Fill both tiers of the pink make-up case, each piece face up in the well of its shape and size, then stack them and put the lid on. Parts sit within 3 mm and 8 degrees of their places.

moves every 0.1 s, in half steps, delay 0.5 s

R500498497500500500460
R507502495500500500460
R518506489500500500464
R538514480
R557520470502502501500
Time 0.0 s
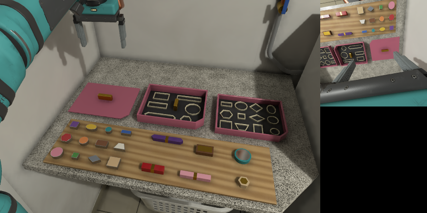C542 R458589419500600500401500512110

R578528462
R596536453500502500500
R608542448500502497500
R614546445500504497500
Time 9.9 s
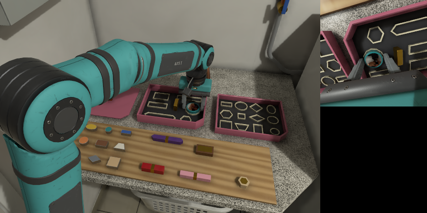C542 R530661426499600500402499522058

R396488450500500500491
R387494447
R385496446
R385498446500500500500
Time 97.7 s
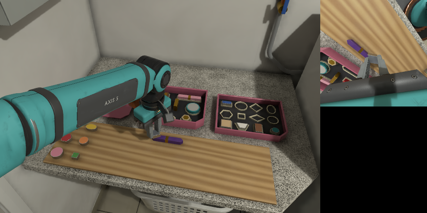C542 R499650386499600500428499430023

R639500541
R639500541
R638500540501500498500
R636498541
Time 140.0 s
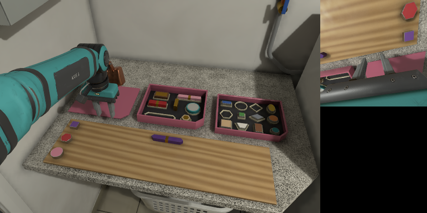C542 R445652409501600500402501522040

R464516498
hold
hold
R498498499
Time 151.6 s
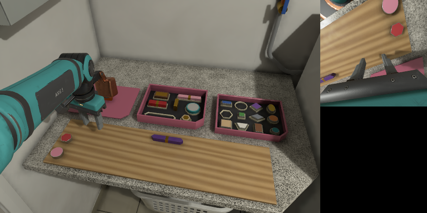C542 R436652396501600501411500545047

hold
hold
R498498499
hold
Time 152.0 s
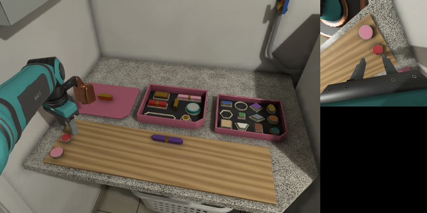C542 R419654392501600500417501556047

R500500500500502500500
R500510500500508500500
R500526500500518500500
R500534500500518500500
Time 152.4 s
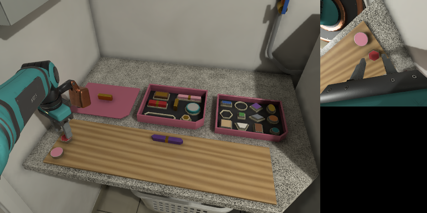C542 R416656392500600500418500557047

R500532500
R501522498
R500514497
hold
hold
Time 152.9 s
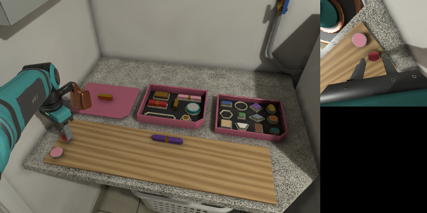C542 R416659392500600500423500563047

hold
R500498500500500500479
hold
hold
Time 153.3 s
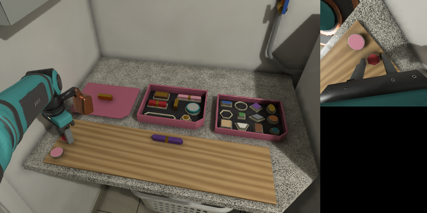C542 R416663392500600500424500565047

hold
R500492497
R500478497500500500492
R507460498500502500500
R521444503500508500500
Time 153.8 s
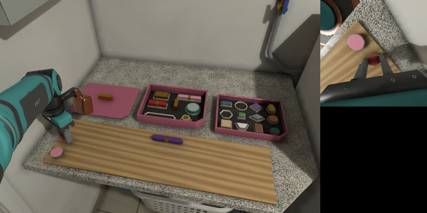C542 R416663393500600500424500565034

R547438506500514500500
R583448514500520500500
R613464519500524500500
R634482523501528498500
R641492524501530498500
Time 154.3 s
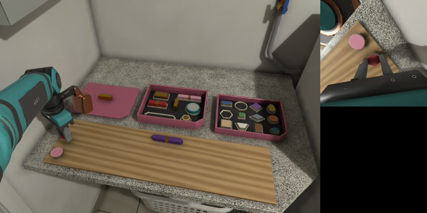C542 R417659392500600500424500565034

R641498524500530497500
R642498525500528497500
R641500524500528497500
R642500522500528497500
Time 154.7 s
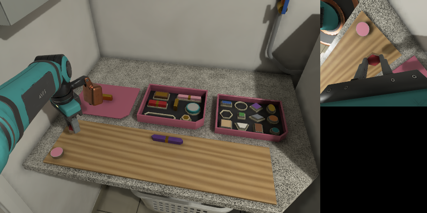C542 R431651395499600500432499574034

R641500524500530497500
R642500525500530497500
R642500525500530497500
R642500525500528497500
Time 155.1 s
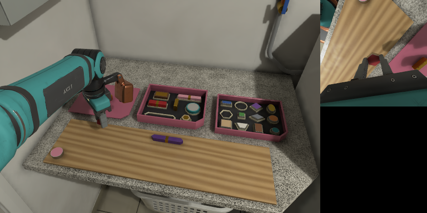C542 R455650399499600500446499584034

R641498524500528497500
R641500524500528497500
R641500524501530498500
R642500525501530498500
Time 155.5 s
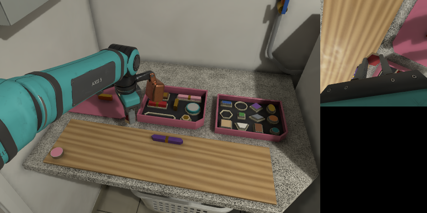C542 R479650404499600500462500592034

R642498525501530498500
R641498524498528499500
R641500524498528499500
R641500524498528499500
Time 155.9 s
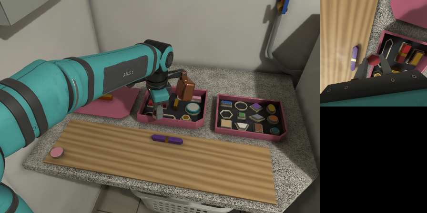C542 R503650408499600500478500597034

R639502525500530497500
R632504524500528497500
R616512521501526498500
R593520517501522498500
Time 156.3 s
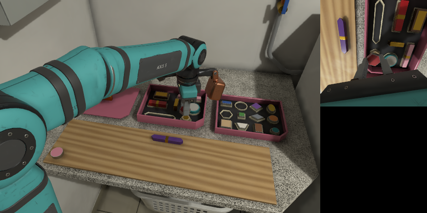C542 R527650412499600500495500600034

R560526510500518500500
R533524505498512499500
R513514500
R503506500
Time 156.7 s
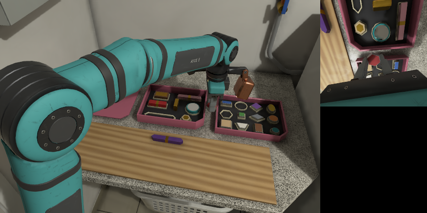C542 R550651416500600500512500599034

hold
hold
hold
R497508500
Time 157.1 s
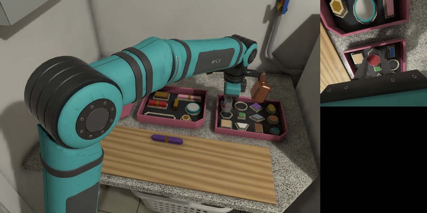C542 R561655418499600500522500598034

R497520500
R497526500
R497522500501500498500
R496516499
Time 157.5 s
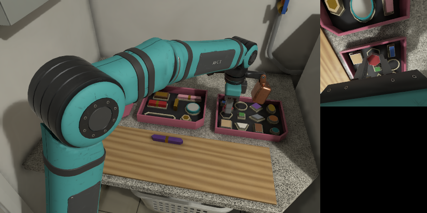C542 R561656418500600500522500598034

R497512497
R497510497
R498508499
hold
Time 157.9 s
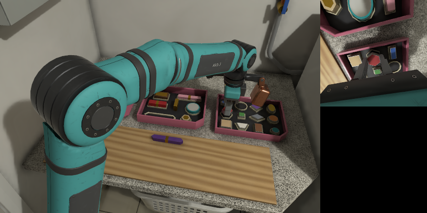C542 R561660419500600500522500598034

hold
R498500499500500500510
R498500499500500500507
R498500499
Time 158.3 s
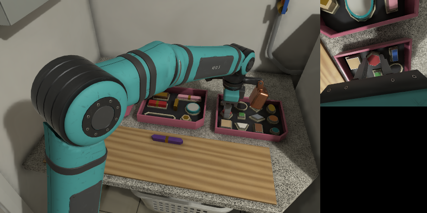C542 R561663419500600500522500598034

hold
R498494499
R498478499
R496460499
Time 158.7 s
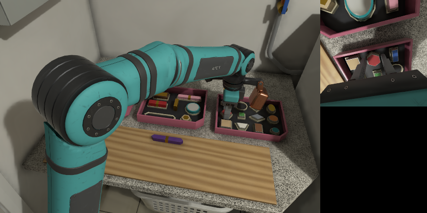C542 R561663419500600500522500598041

R480446493500492500500
R456444486500484500500
R422454477500474500500
R394468469500468500512
R375484464500464500500
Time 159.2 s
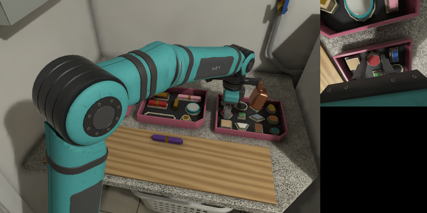C542 R561662419500600500522500598041

R370492461500462500500
R368496460502462501500
R368498460502462501500
R370498461502462501500
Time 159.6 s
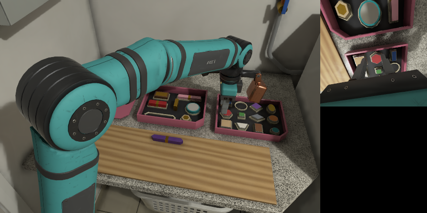C542 R553653416500600500512500599041

R368498463500462500500
R368496463500462500500
R368496463500462500500
R370496461500462500500
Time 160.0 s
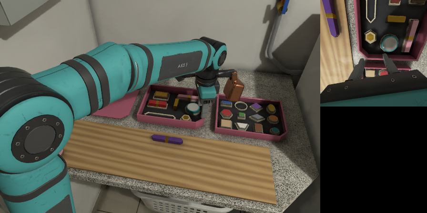C542 R531652410500600500490500599053

R370498461499460502500
R370498461500460503500
R370498461500462503500
R370498461502462501500
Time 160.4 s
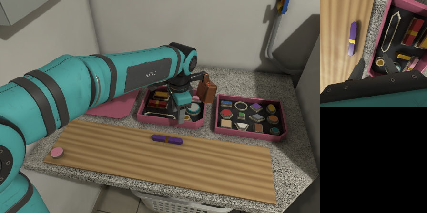C542 R509652404501600500468500595053

R367496462500462500500
R368496463500462500500
R368498463499462502500
R370498461500462503500
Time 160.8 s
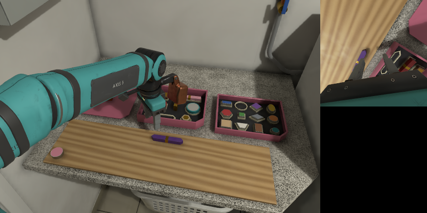C542 R489652398501600500449500586053

R370498461500462503500
R370496461500462503500
R368498463500462503500
R368498463500462503500
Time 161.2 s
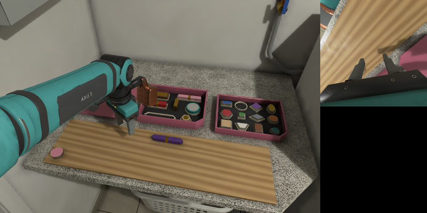C542 R464652391501600500429501570053

R371500463500462503500
R384504466499464502500
R400508472499468502500
R428514480499476502500
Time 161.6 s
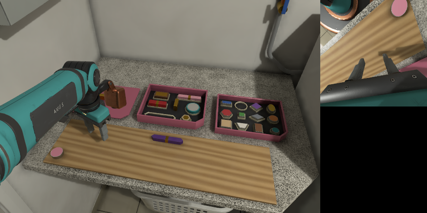C542 R442652385501600500415501552053

R452516485500482503500
R475512492
R490506496
hold
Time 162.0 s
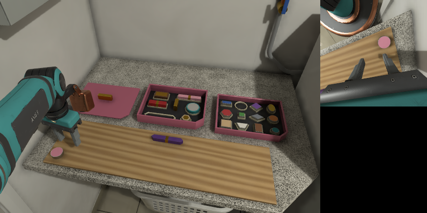C542 R421653379501600500405501532053

hold
hold
hold
hold
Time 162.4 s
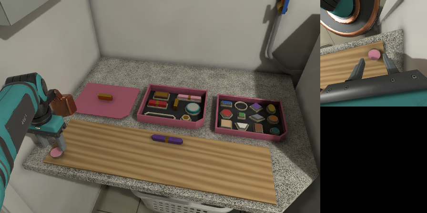C542 R413656377500600500402500522053

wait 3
R501514498
R501530498
R501536498
R500530500
R498520499
R498512499
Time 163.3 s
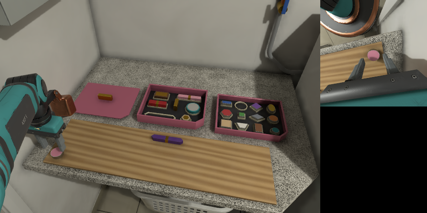C542 R413656377500600500402500522053

R500506497
hold
hold
R500498500500500500479
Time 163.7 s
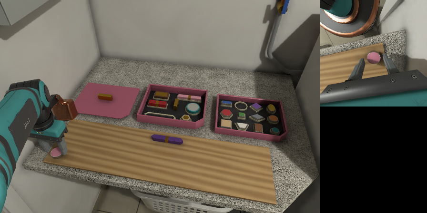C542 R413661377500600500402500522053

hold
hold
R500498497
R500496497
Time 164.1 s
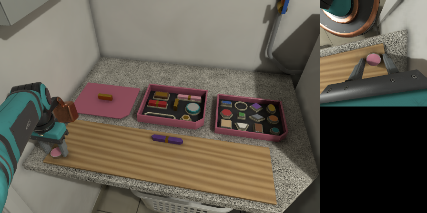C542 R413663377500600500402500522053

R500482497500500500492
R503466500
R516448503
R536438510
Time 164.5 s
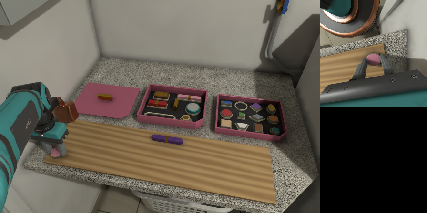C542 R413663377500600500402500522039

R572444520
R603458531
R626478538
R635490543
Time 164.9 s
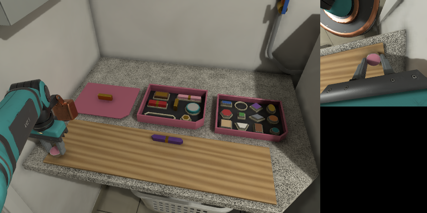C542 R414658377500600500402500522039

R638496542
R639498544
R639498544
R639500544
